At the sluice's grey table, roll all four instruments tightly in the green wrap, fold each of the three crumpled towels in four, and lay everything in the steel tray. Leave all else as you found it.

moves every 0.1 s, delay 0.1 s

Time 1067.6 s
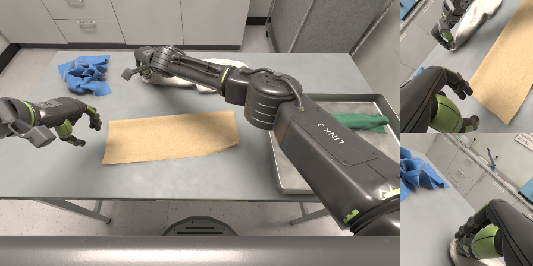C558 R452621388475593526450465579000t515543623i525547625m506544624r490543556l478541551e537570311 L432604314500600500465500406035t515478624i524428626m507428625r490460566l479461560e369550239 E500558

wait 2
R503498498
hold
R502498499
hold
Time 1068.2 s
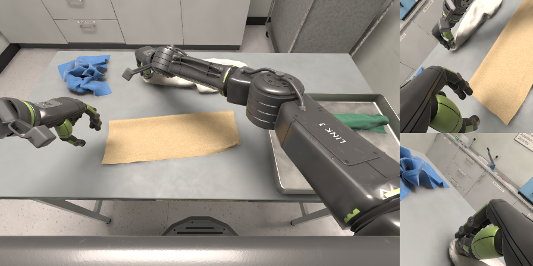C558 R453621388475593526450465579000t515543623i525547625m506544624r490543556l478541551e538570312 L432604314500600500465500406035t515478624i524428626m507428625r490460566l479461560e369550239 E500558

hold
Rt503525488m498490494
Rt502513494i498497498m500501498r500499502l500499501
Rt500488501i501516502m502522502r500498506l501498505
Rt500470501i500531501m501531502r500498505
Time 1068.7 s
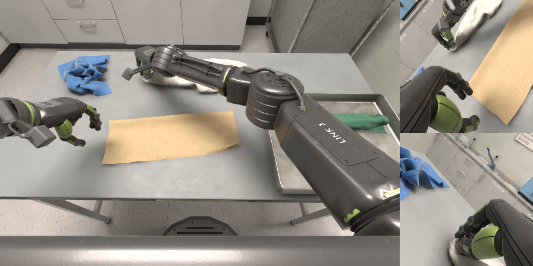C558 R453621388475593526450465579000t515543623i525549625m506547624r490542557l478541551e538570312 L432604314500600500465500406035t515478624i524428626m507428625r490460566l479461560e369550239 E500558

Rt500465501m501528502r500499507
Rt500477500i498521499m499520500r500499505l500500502
Rt500492500r500499503l500500502
Rt500498500r500500502
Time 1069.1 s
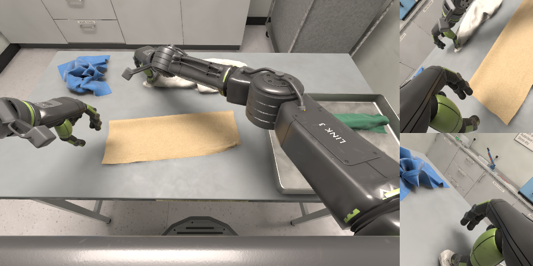C558 R453621388475593526450465579052t515512624i524580626m507579626r490540565l479539556e538570312 L432604314500600500465500406035t515478624i524428626m507428625r490460566l479461560e369550239 E500558

Ri500501500l500500502
hold
Rl500500502
R501498499
R501496498
R501494498t499499500l501500500
